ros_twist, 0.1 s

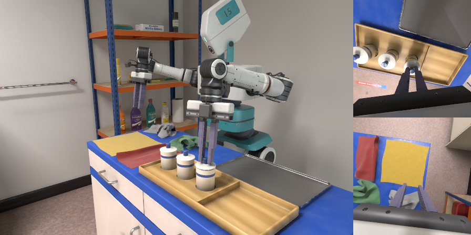R 497 -185 156, 17 0 -99, -1 -100 0, 40. L 618 426 106, 16 7 -98, -41 91 0, 17. Base. Camera 1114 934 404, -59 -77 -24, -79 61 -1

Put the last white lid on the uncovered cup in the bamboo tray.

right_twist: {linear: {x: 0.000, y: 0.000, z: 0.000}, angular: {x: 0.00, y: 0.00, z: 0.00}}
right_gripper: {position: 0.040}
left_twist: {linear: {x: 0.002, y: 0.004, z: -0.015}, angular: {x: 0.00, y: 0.00, z: 0.00}}
left_gripper: {position: 0.014}
cmd_vel: {linear: {x: 0.000, y: 0.000}, angular: {z: 0.00}}
